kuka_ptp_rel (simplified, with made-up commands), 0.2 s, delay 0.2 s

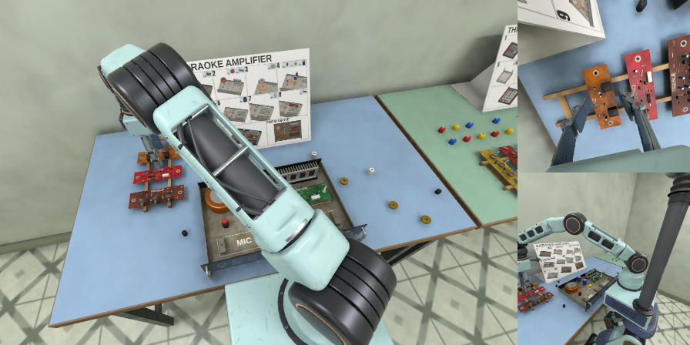R joints -38 59 -12 60 12 62 116, 580 343 31, 0 0 -100, -100 0 0, 65. Torso joints 318. Base. Camera -9 120 644, 58 -12 -81, -21 -98 0

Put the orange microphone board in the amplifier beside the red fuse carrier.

PTP_REL {A1 -0.06, A2 -0.03, A3 -0.04, A4 0.13, A5 -0.04, A6 -0.19, A7 0.04}
GRIP(24.9)
